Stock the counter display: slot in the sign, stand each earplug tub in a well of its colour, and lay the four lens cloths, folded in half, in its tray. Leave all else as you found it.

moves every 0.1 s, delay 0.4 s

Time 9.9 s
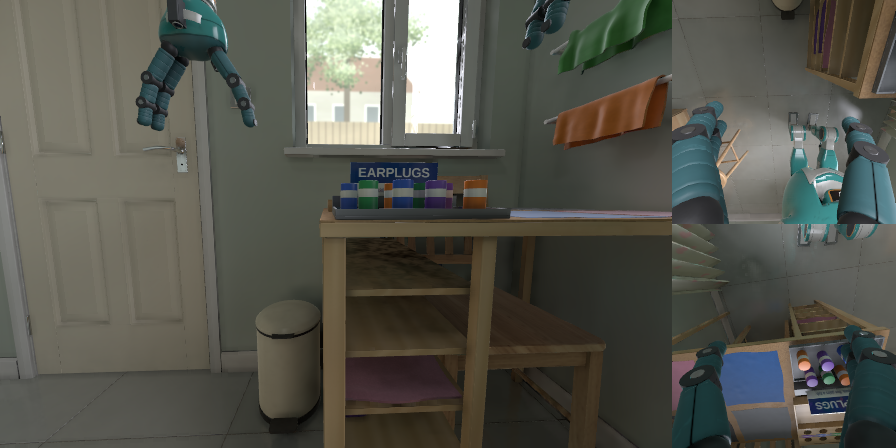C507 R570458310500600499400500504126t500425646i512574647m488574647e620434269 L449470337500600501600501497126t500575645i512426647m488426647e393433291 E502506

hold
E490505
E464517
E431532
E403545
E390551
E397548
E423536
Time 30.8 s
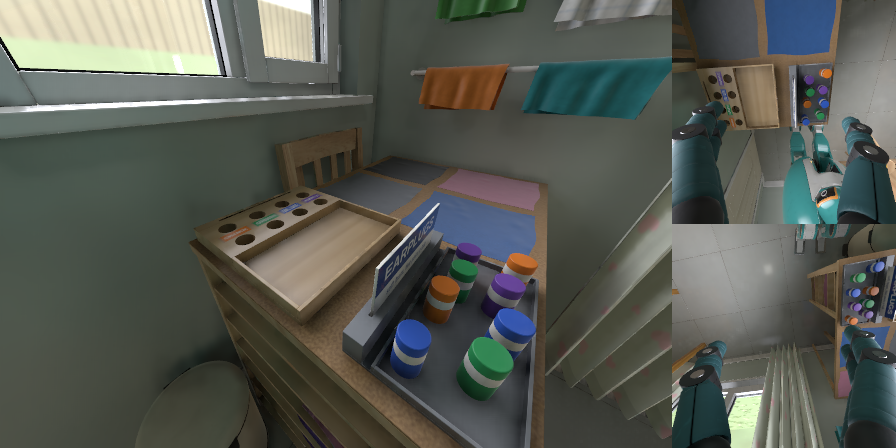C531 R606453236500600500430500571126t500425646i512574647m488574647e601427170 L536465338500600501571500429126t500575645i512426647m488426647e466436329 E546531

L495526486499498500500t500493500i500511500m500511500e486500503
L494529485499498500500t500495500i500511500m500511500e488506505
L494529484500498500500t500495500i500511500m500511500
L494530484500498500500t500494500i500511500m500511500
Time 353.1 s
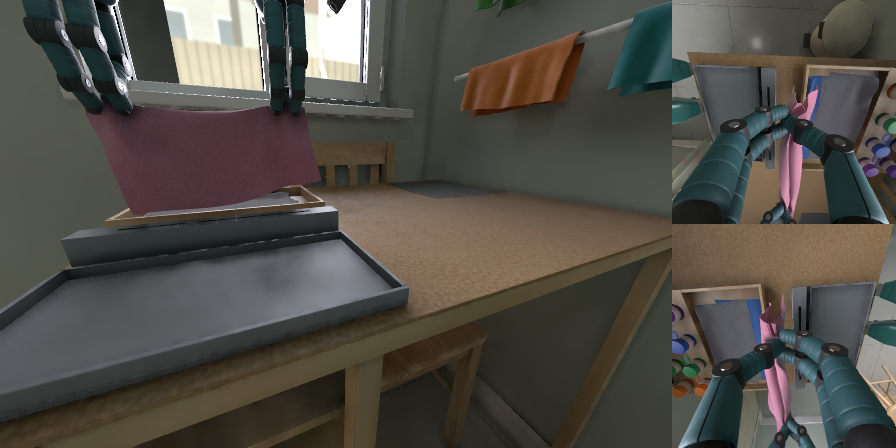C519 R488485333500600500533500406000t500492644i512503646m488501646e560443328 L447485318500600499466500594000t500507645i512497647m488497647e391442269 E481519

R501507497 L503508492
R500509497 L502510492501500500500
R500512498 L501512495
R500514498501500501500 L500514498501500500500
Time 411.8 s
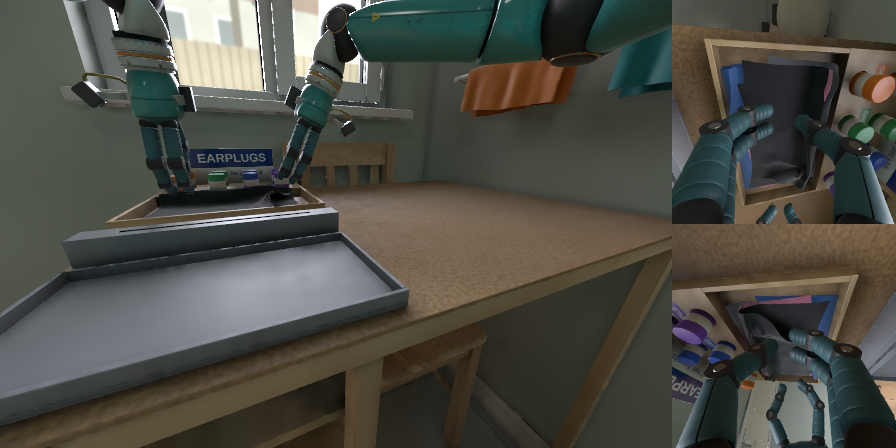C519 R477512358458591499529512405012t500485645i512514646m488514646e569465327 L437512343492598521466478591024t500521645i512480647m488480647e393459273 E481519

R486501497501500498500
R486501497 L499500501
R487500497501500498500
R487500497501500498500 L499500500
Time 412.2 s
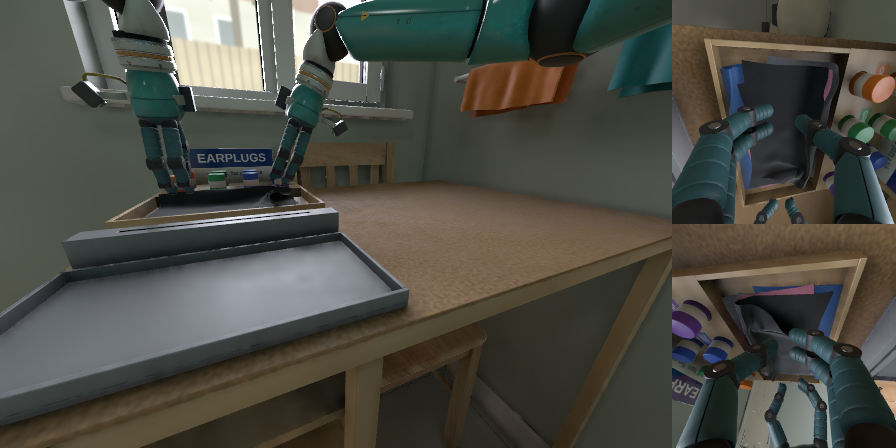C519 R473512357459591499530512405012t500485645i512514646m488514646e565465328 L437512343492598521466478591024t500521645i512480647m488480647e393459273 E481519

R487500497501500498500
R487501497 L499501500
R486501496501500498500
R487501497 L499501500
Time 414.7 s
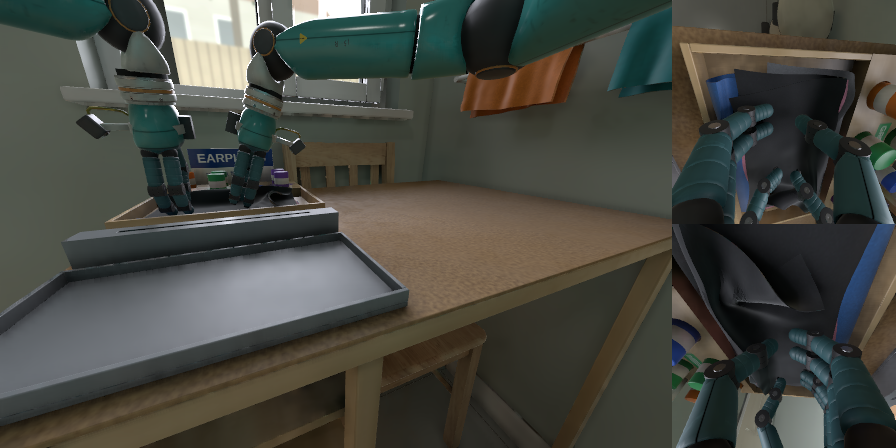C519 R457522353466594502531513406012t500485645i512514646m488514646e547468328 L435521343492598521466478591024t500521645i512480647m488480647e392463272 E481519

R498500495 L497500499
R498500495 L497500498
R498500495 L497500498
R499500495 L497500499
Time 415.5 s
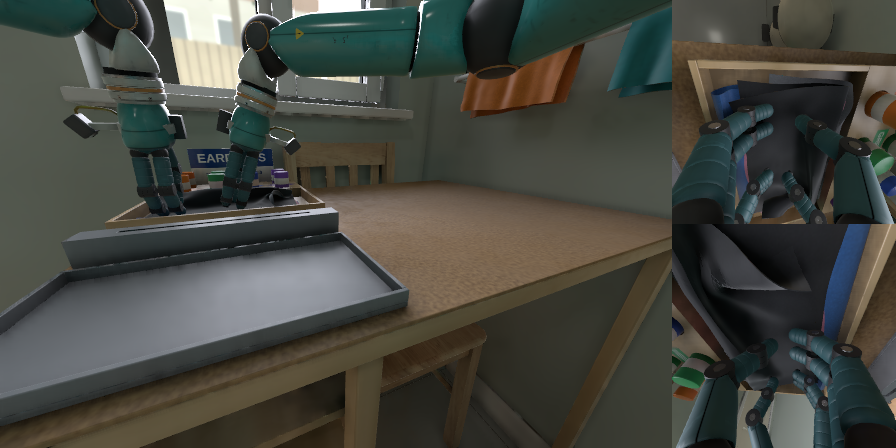C519 R460520351466594502529513405012t500485645i512514646m488514646e551466330 L437519345493598521467478592024t500521645i512480647m488480647e393461275 E481519

R499500497
hold
hold
Li500500501
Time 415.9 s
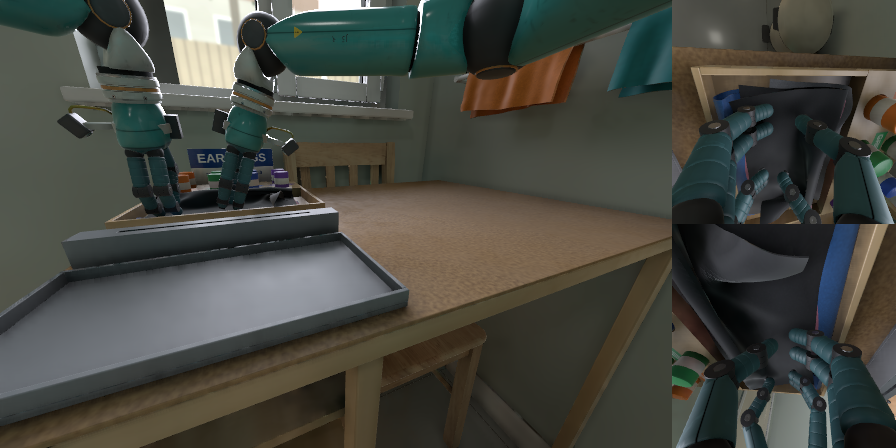C519 R459520350466594502529513405012t500485645i512514646m488514646e551466330 L436519345493598521467478592024t500521645i512480647m488480647e393461274 E481519

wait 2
R501498500
R501496501
R502494502
R504493503
R506495505
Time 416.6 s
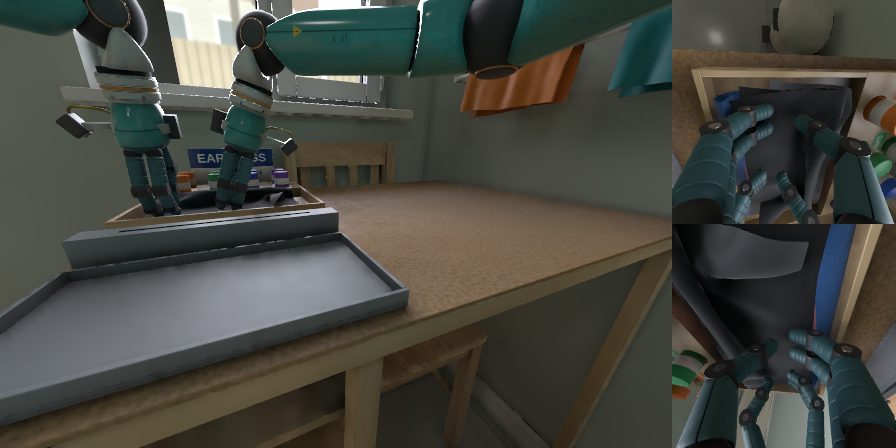C519 R459520349466594502529513405012t500485645i512514646m488514646e551466330 L436519345493598521467478592024t500521645i512480647m488480647e392461274 E481519

R508497507
R509499507
R509499507
R510500507
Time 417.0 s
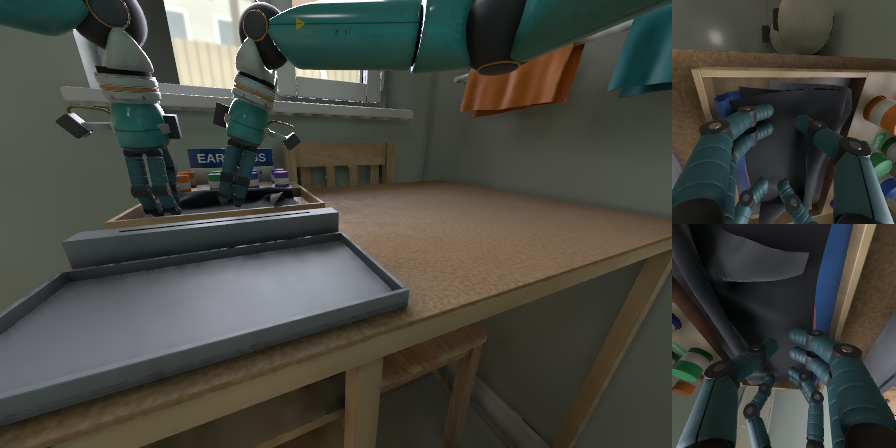C519 R456519346466594502531513406012t500485645i512514646m488514646e548467328 L431521341493598521466478591024t500521645i512480647m488480647e389463269 E481519

R510500507
R509500506
R509499506
R510500507
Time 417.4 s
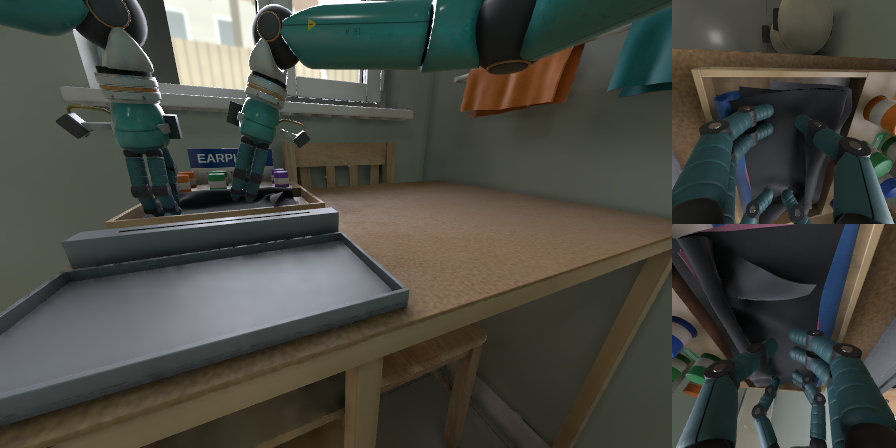C519 R460519350466594502531513406012t500485645i512514646m488514646e551467329 L431521341493598521466478591024t500521645i512480647m488480647e389463269 E481519

R510500507
R510501506
R510501505
R510502504
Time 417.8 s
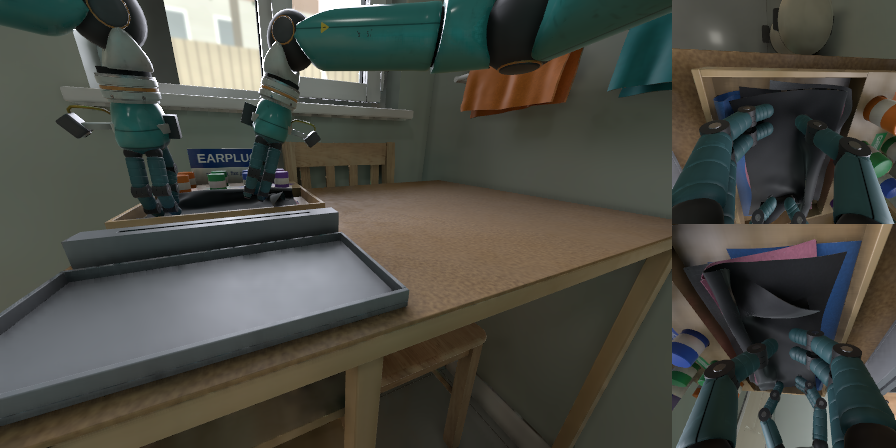C519 R464519352466594502531513406012t500485645i512514646m488514646e554467329 L431521341493598521466478591024t500521645i512480647m488480647e389463269 E481519

R511502504
R511502505
R510502504
R508502503
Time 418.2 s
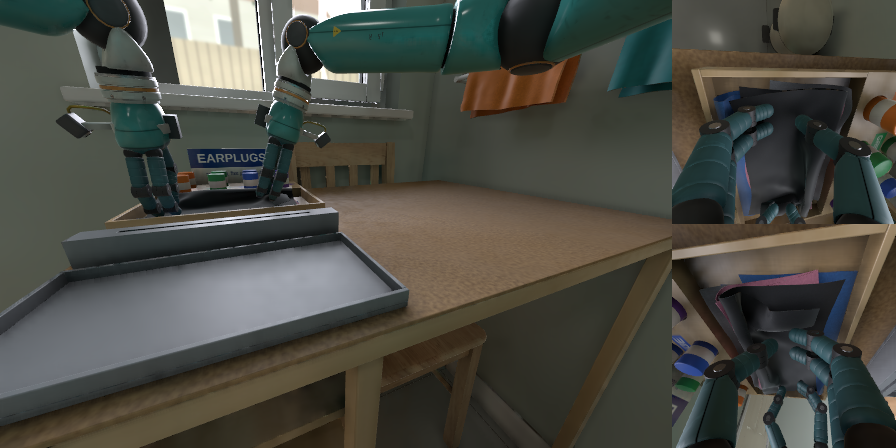C519 R469519355466594502531513406012t500485645i512514646m488514646e558467329 L431521341493598521466478591024t500521645i512480647m488480647e389463269 E481519

R506501503
R504501502
R504501501
hold
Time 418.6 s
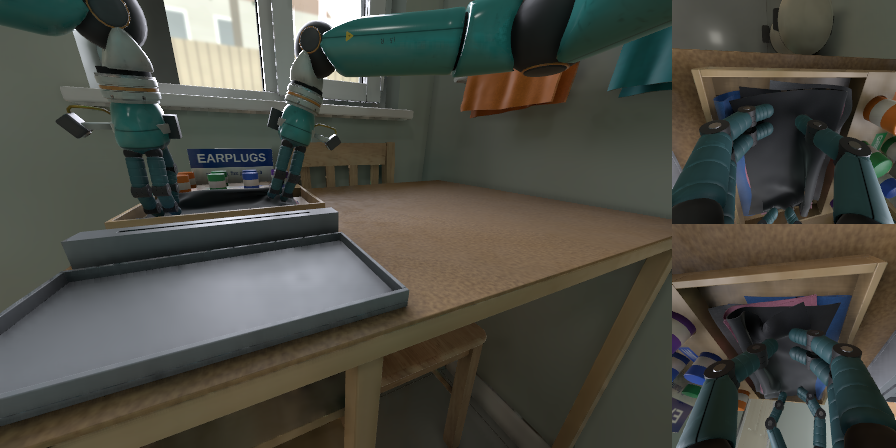C519 R473520356466594502531513406012t500485645i512514646m488514646e561468328 L431521341493598521466478591024t500521645i512480647m488480647e389463269 E481519

hold
hold
hold
R499501501
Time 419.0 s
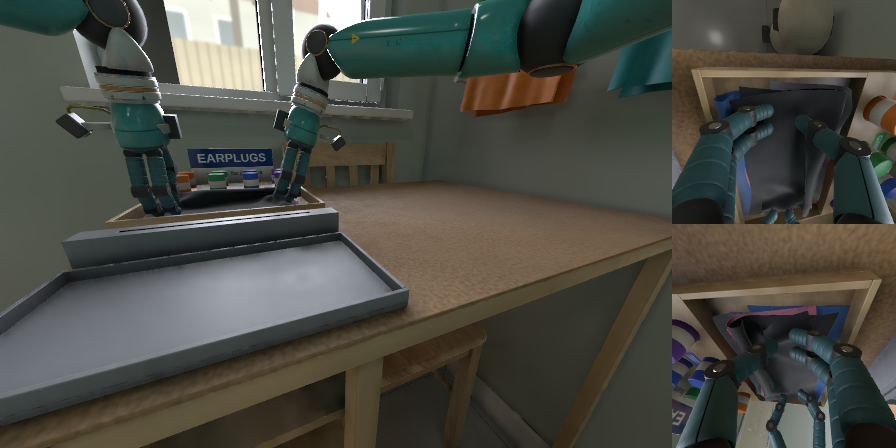C519 R475520357466594502531513406012t500485645i512514646m488514646e563468328 L431521341493598521466478591024t500521645i512480647m488480647e389463269 E481519

R499502501
R499503501
R499503501
R499502501
R499501500
R499501500
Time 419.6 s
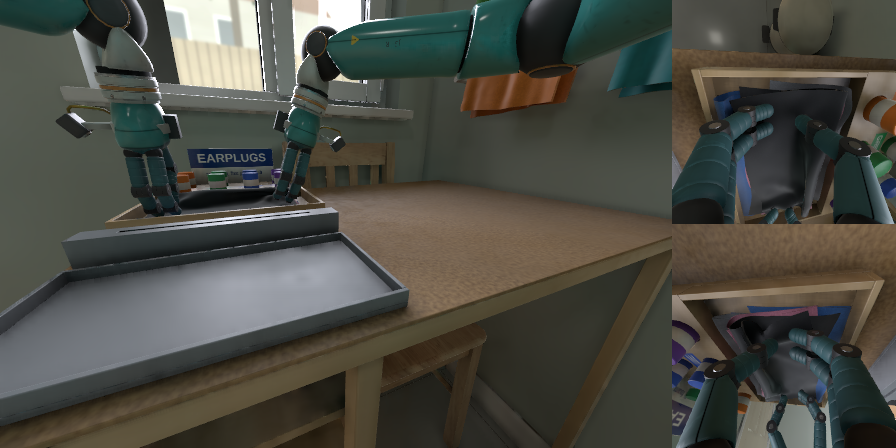C519 R475521358466594501531513406012t500485645i512514646m488514646e563468328 L431521341493598521466478591024t500521645i512480647m488480647e389463269 E481519

hold
hold
hold
hold
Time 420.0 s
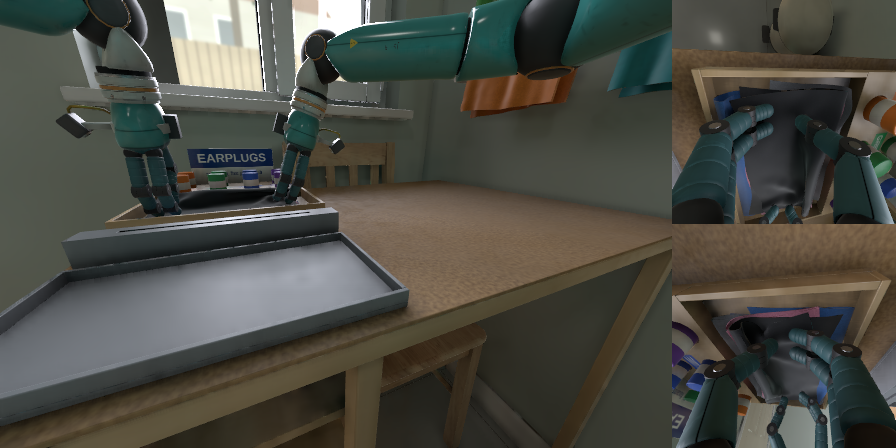C519 R474522358466594502531513406011t500485645i512514646m488514646e563468328 L431521341493598521466478591024t500521645i512480647m488480647e389463269 E481519

R500500499
R501500498
R502500497
R502500496
R502501495
R502501495
R502500495e503495500
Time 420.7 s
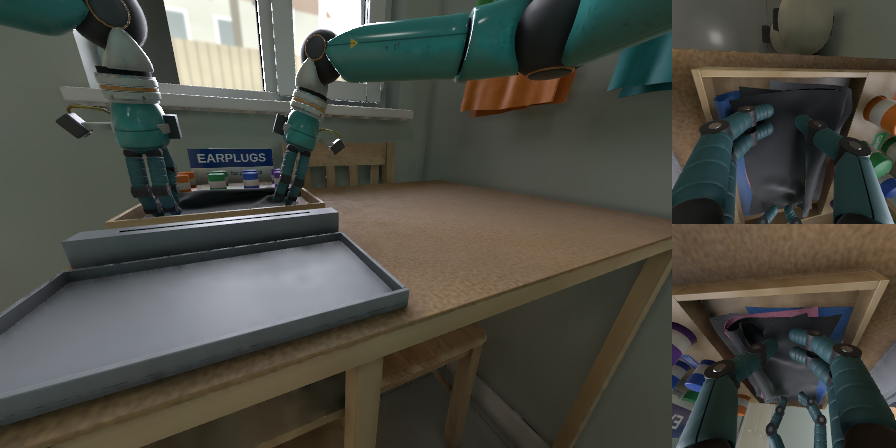C519 R475522357466594502531513406011t500485645i512514646m488514646e563469328 L431521341493598521466478591024t500521645i512480647m488480647e389463269 E481519

R502500494
R502500494
R502501495
R502501496
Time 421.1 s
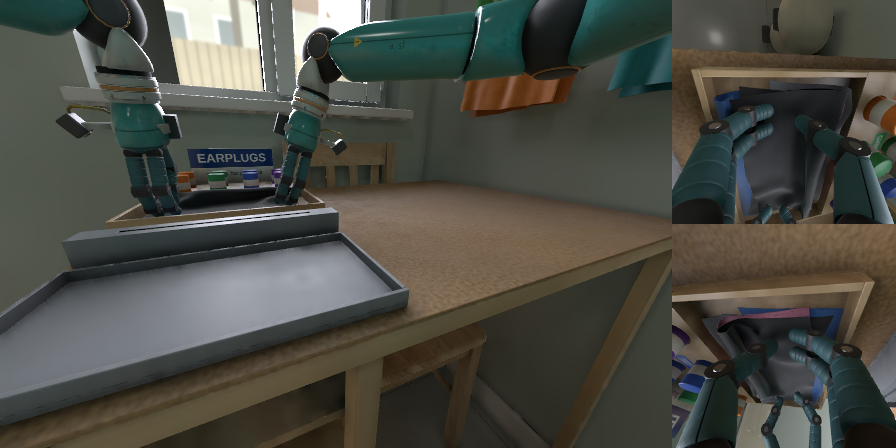C519 R475522355466594502531513406011t500485645i512513646m488514646e564469328 L431521341493598521466478591024t500521645i512480647m488480647e389463269 E481519

R501501496
R501500497
hold
hold
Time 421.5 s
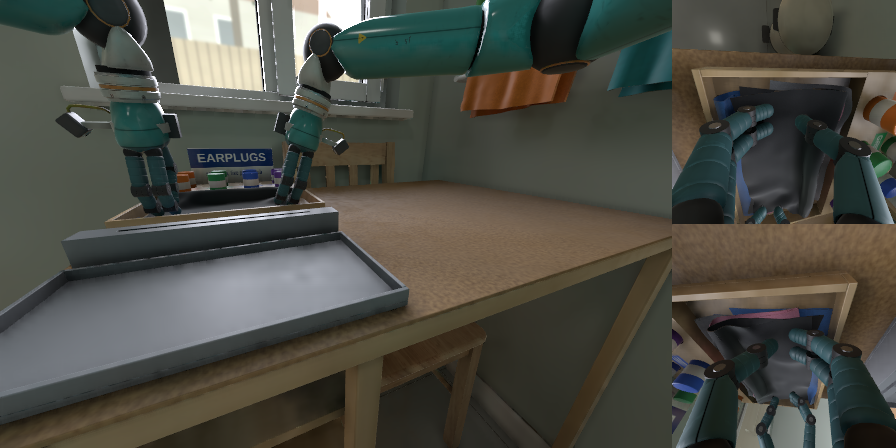C519 R481520356466594502529513405011t500485645i512513646m488514646e571465329 L436519345493598521467478592024t500521645i512480647m488480647e392461274 E481519

hold
L499500500
L498500500
L497500500
L497501501
L496501501
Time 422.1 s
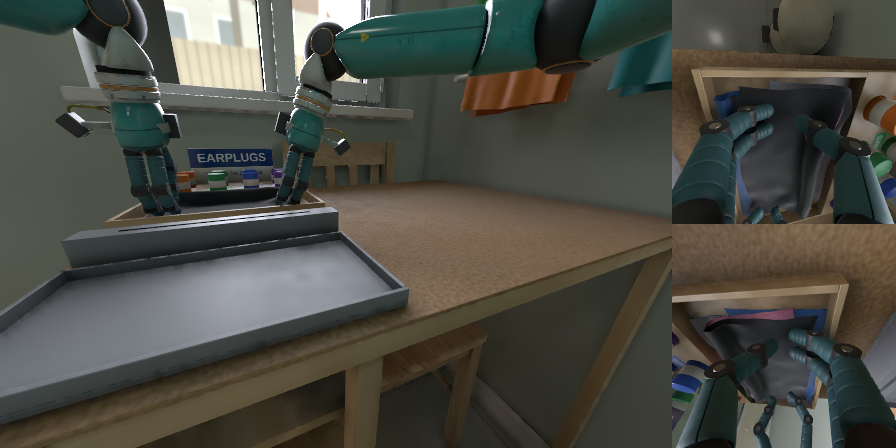C519 R482520355466594502529513405011t500485645i512514646m488514646e571465329 L436519345493598521467478592024t500521645i512480647m488480647e392461274 E481519

L496500501
L496500501
L497500501e500496500
L498500500
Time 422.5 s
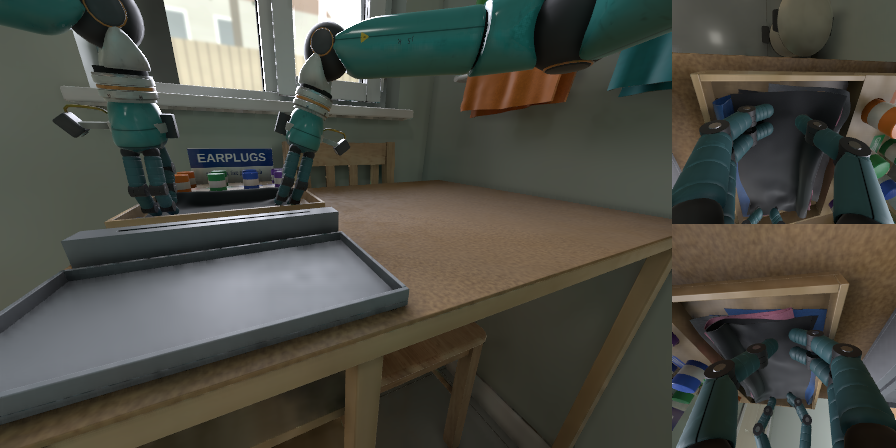C519 R482520355466594502529513405011t500485645i512514646m488514646e571465329 L435519345493598521467478592024t500521645i512480647m488480647e392461274 E481519

L498500500
hold
hold
hold
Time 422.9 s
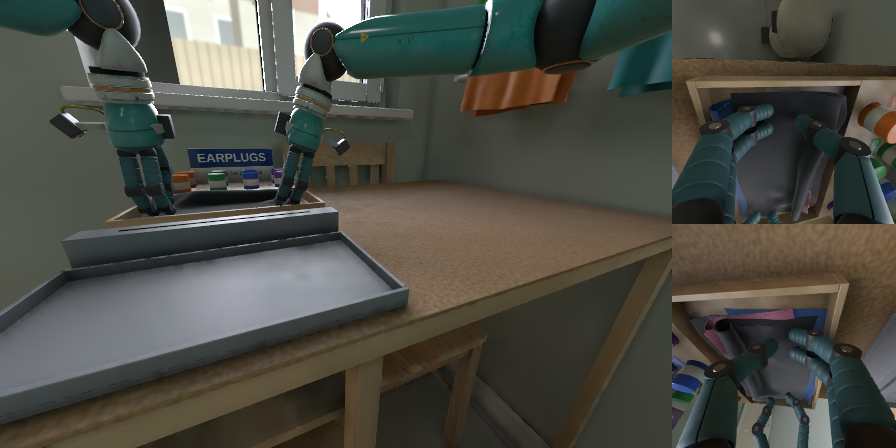C519 R482520355466594502529513405011t500485645i512514646m488514646e571465329 L433519345493598521467478592024t500521645i512480647m488480647e391461273 E481519

hold
R500497500 L500497500
R500494500 L500494500i500499499
R500491500 L500492501
R500488500501500499500 L500490501
R498486502502500497500 L501487501
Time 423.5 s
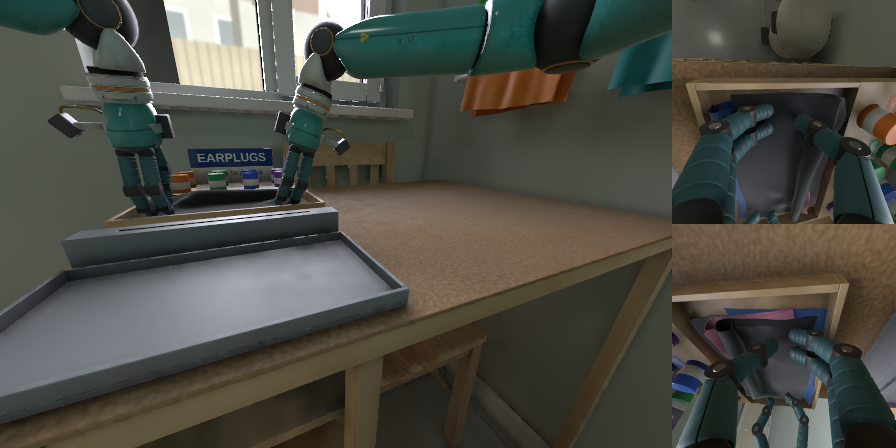C519 R482520355466594502529513405011t500485645i512514646m488514646e571465329 L433519345493598521467478592024t500521645i512480647m488480647e391460273 E481519

R496485505503500495500 L502486502i500500501
R495486506503500493500 L502486503
R494485507503501493500 L502486503
R494486507504501493500 L503486503
